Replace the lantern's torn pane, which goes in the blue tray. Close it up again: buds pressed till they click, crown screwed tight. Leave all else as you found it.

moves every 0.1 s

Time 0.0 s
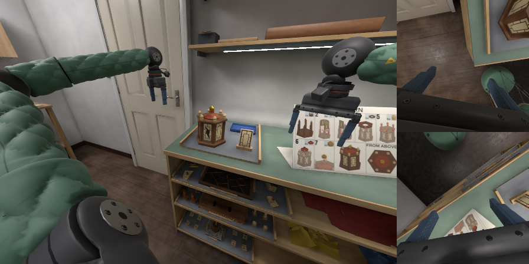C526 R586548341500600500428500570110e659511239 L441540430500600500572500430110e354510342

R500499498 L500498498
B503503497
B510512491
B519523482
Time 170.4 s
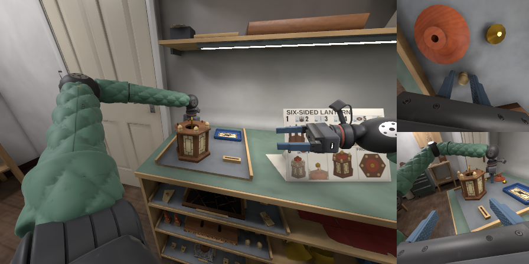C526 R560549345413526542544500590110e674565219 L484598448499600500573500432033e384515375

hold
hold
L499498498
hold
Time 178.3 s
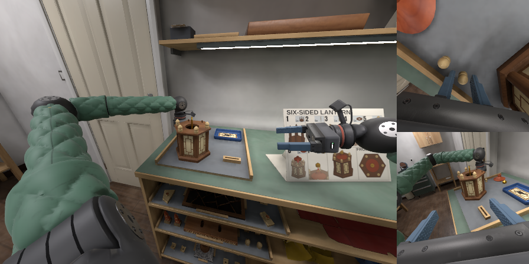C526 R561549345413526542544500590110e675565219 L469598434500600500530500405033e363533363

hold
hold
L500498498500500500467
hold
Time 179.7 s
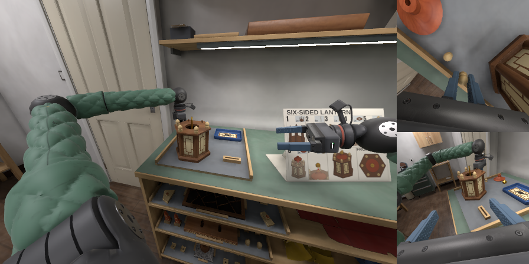C526 R561549345413526542544500590110e675565219 L469584433500600500530500405019e363532363

L505448490e507490504
L507449487e509478502
L511451482e511467499
L515455477e512462497
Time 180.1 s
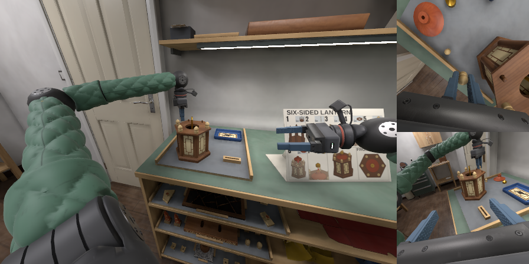C526 R561549345413526542544500590110e675565219 L473563428500600500530500405019e365524363

L519461471
L521470468
L519490472
L513508480
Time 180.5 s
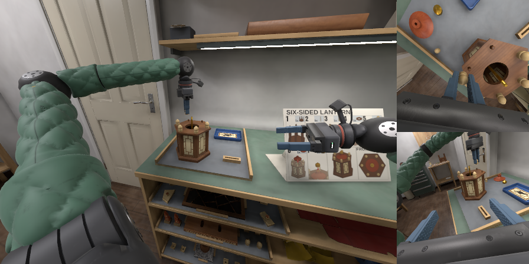C526 R561549345413526542544500590110e674565219 L481552417500600501530501405019e368512361

L506511490
hold
hold
hold
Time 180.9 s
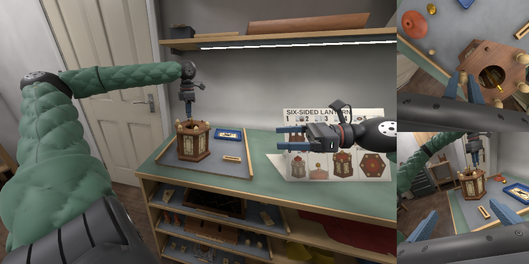C526 R561549345413526542544500590110e674565219 L483555415500600500530500405019e369513361

hold
hold
L500501498
L500503498
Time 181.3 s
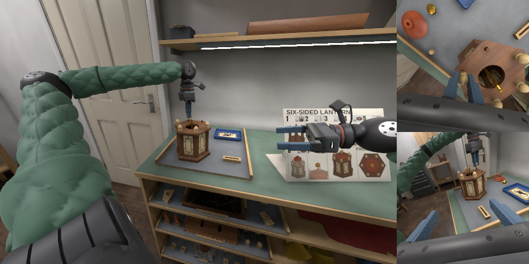C526 R561549345413526542544500590110e674565219 L483555415500600500530500405019e368513361

L499505498
L499506498
L499507498
L500508498
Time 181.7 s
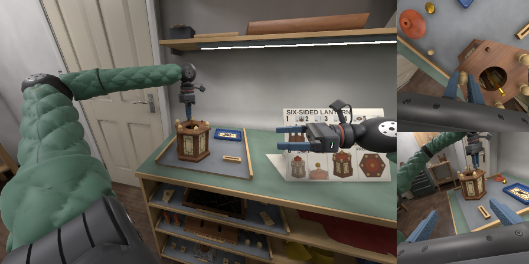C526 R561549345413526542544500590110e674565219 L483557415500600501530500405019e368515362

L500511498
L500512499
L499505499
hold
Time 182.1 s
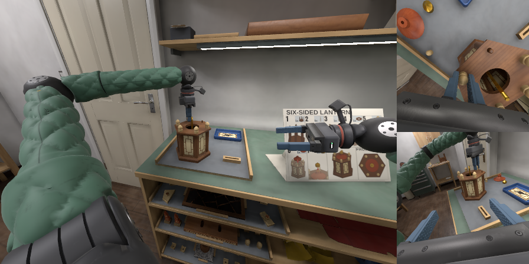C526 R561549345413526542544500590110e674565219 L483560415500600500530500405019e368517363

hold
hold
L499501499
L499499499500500500514
L499498499
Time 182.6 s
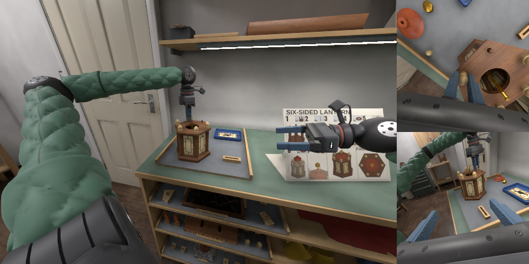C526 R561549346413526542544500590110e674565219 L483560415500600500530500405028e368517362

hold
hold
hold
L500497498
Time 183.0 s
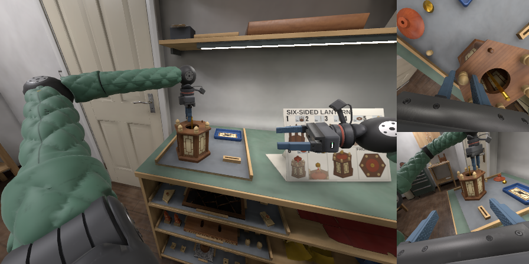C526 R561549345413526542544500590110e674565219 L483560415500600500530500405033e368517362

hold
hold
L499483498
L499468500500501500500
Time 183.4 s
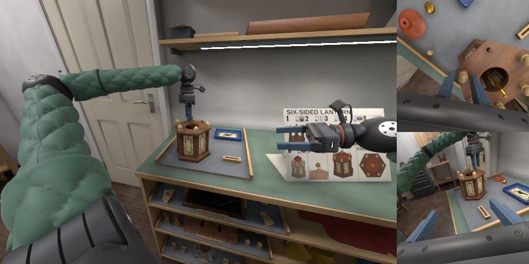C526 R561549345413526542544500590110e674565219 L483556415500600500530500405033e368515362

L496467509500504501500
L492480520500506501500
L488501531500507500500
L486519536500507500500
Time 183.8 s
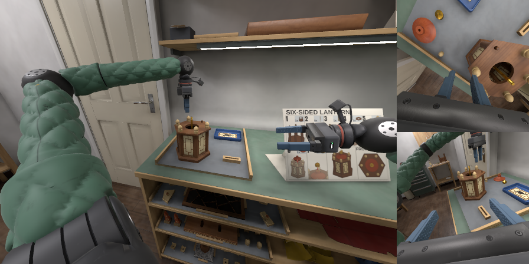C526 R561549345413526542544500590110e674565219 L479551425500600500521500402033e370511362

L486531536500506500500
L487534533501506500500
L489537529501506500500
L490539525501506500500
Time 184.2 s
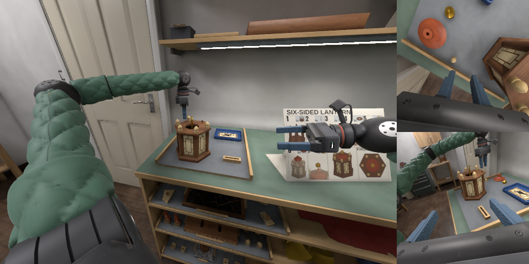C526 R561549345413526542544500590110e674565219 L474567439500600499513499401033e370520366

L492542520501505500500
L493544515501505500500
L495542509500505500500
L497537504500504500500
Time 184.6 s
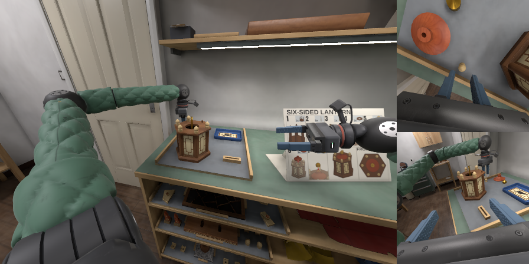C526 R561549345413526542544500590110e675565218 L472585445500600499505499400033e370529369

L499521500
L499506498501501500500
hold
hold
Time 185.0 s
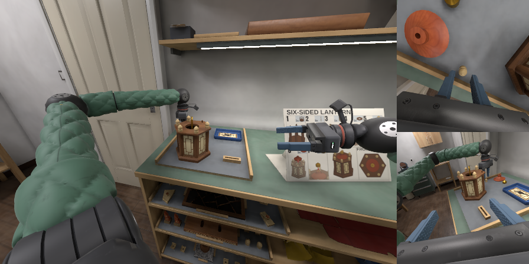C526 R561549345413526542544500590110e675565219 L472589445500600500504500400033e370532369

L499506498
L499514499
L499517498
L499514498
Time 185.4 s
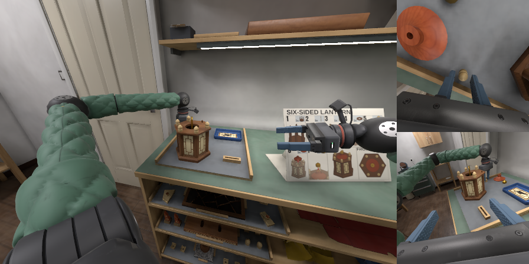C526 R561549345413526542544500590110e674565219 L472595445500600500504500400033e370534370

L498510497
L498505498
L499501498
hold
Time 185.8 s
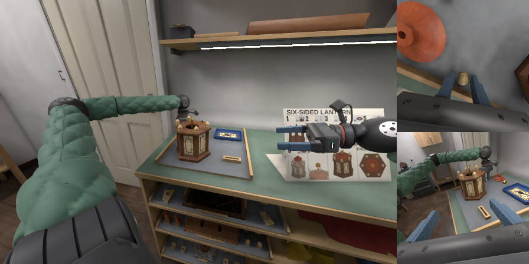C526 R561549345413526542544500590110e675565219 L472598445500600500504500400033e370535370

hold
L499498498500500500467
hold
hold
hold
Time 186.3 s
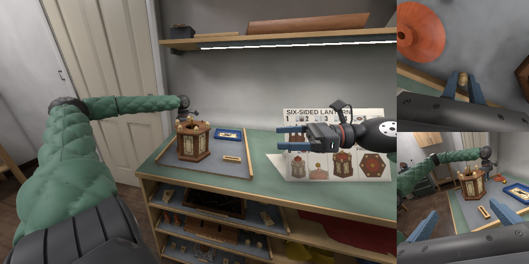C526 R561549345413526542544500590110e674565219 L472598445500600500504500400020e370535370

hold
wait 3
L498493498
L498486498
L500474496
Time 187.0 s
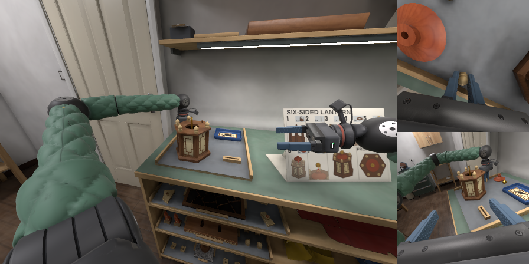C526 R561549345413526542544500590110e674565218 L472596445500600500504500400019e370535370

L502463494
L506454489
L510451484
L515452479
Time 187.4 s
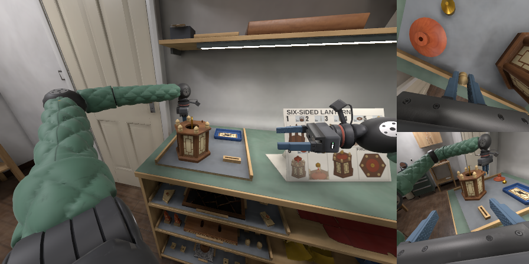C526 R561549345413526542544500590110e675565218 L475579442500600500504500400019e371526368

L518456475
L522460471
L524464468500500500500
L526467466
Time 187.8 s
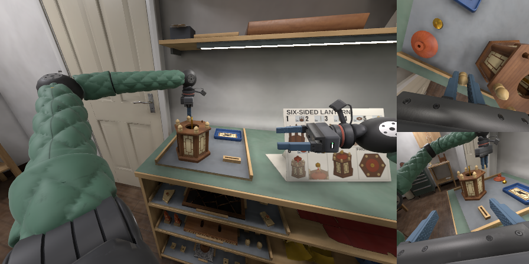C526 R561549345413526542544500590110e674565219 L483563431499600500504500400019e374513367

L528469464
L529473462
L529480463
L524494468
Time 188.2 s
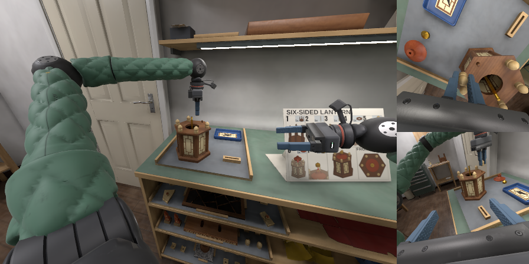C526 R560549345413526542544500590110e674565219 L496552416499600501504501400019e380501365

L517506477
L509508487
hold
L500499498
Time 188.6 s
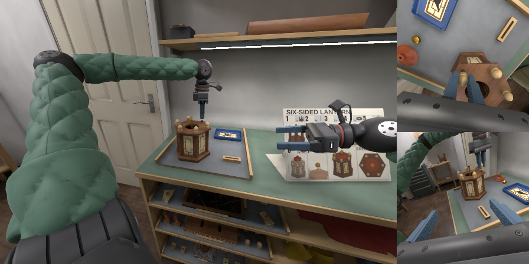C526 R560549345413526542544500590110e674565219 L500555411500600500504500400019e382498365

hold
hold
L500501498
L500504498
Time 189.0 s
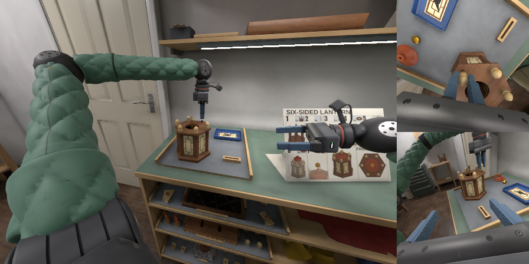C526 R560549345413526542544500590110e674565219 L501555411500600500504500400019e382499365

L500506499
L500506499
L500507498
L500507498
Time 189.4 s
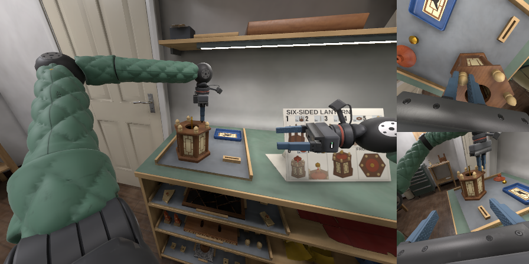C526 R560549345413526542544500590110e674565219 L501558410500600500504500400019e382500366

L499507499
L499506499
L499506498
hold
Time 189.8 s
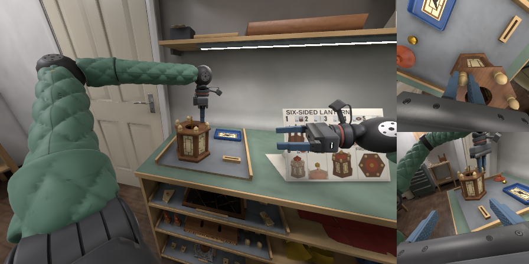C526 R560549345413526542544500590110e674565219 L501560411500600501504501400019e382501367

hold
hold
L499501499
L499499499500500500514
